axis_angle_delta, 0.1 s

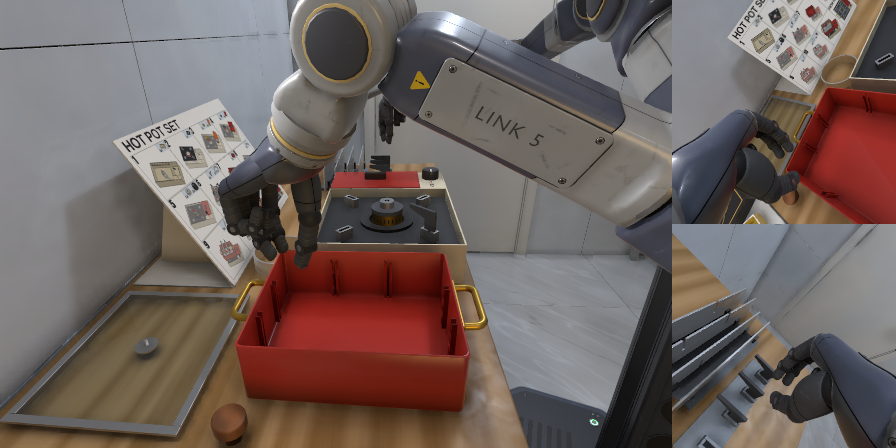R 537 -302 129, 0 0 -100, 52 -85 0, 14, tips 15 32 124, 24 61 126, 6 61 125, -10 41 66, -22 39 60. L 383 431 192, 0 0 -100, -97 26 0, 24, tips 15 -27 124, 24 -66 125, 7 -66 125, -10 -40 66, -21 -39 60. Base. Camera 161 735 399, 42 -80 -43, -89 -45 -5

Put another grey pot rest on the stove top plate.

right position: 1.6 -2.8 -0.6; rotation: 0.00 0.00 -1.00 8.5; gripper: 1.4; thumb: 0.0 0.0 0.0; index: 0.0 0.0 0.0; middle: 0.0 0.0 0.0; ring: 0.0 0.0 0.0; little: 0.0 0.0 0.0
left position: 0.0 0.0 0.0; gripper: 2.4; thumb: 0.0 0.0 0.0; index: 0.0 0.1 0.0; middle: 0.0 0.0 0.0; ring: 0.0 0.0 0.0; little: 0.0 0.0 0.0
base: 0.0 0.0 0.0
